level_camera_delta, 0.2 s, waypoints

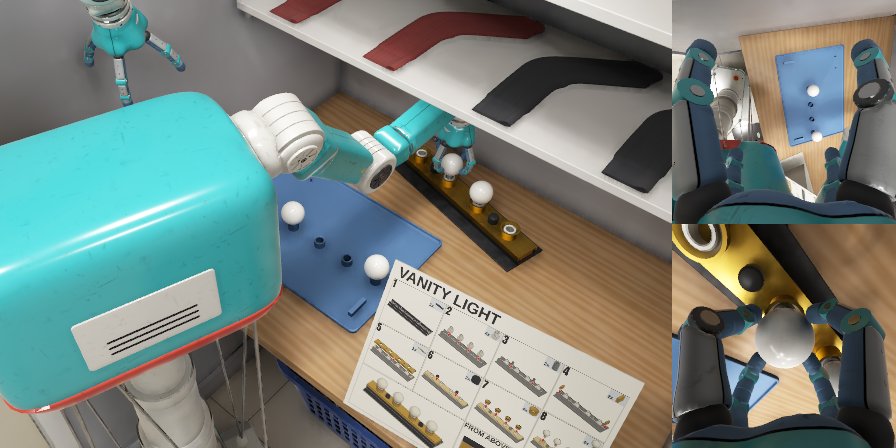R 285 1062 1175, 1 100 -1, 62 -1 -78, 53, tips 0 -33 123, 33 0 123, 0 33 123, -33 0 122. L -312 647 943, 0 93 37, 4 -37 93, 126, tips 0 73 123, 73 0 123, 0 -73 123, -73 0 123. Base. Camera 1157, 1 73 68, 100 -2 0

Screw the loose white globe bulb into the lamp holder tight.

R500500500500449501499t500500500i500500500m500500500r499500501 L500500500499500500500 B500500500
